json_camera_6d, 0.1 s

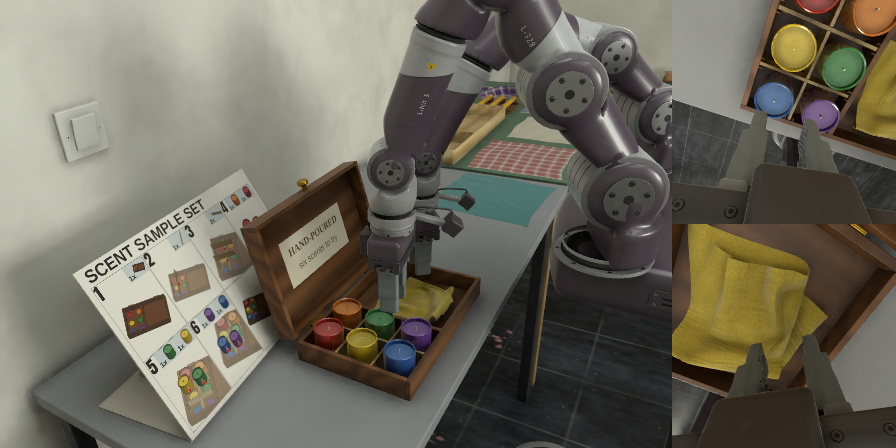R 166 77 1098, 6 89 45, -14 -44 89, 33. L 89 115 869, 6 89 45, 36 -44 82, 31. Base. Camera 650, -6 -89 -45
{"right": {"position": [0.166, 0.077, 1.098], "rotation": [-0.988, 0.116, -0.102, -0.143, -0.436, 0.889], "gripper": 0.033}, "left": {"position": [0.089, 0.115, 0.869], "rotation": [-0.932, -0.115, 0.344, 0.358, -0.442, 0.823], "gripper": 0.031}, "base": [0.000, 0.000, 0.000]}

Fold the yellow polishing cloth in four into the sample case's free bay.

{"right": {"position": [0.154, 0.078, 1.101], "rotation": [-0.999, 0.040, 0.035, 0.014, -0.448, 0.894], "gripper": 0.033}, "left": {"position": [0.090, 0.115, 0.869], "rotation": [-0.932, -0.115, 0.344, 0.358, -0.442, 0.823], "gripper": 0.031}, "base": [0.000, 0.000, 0.000]}
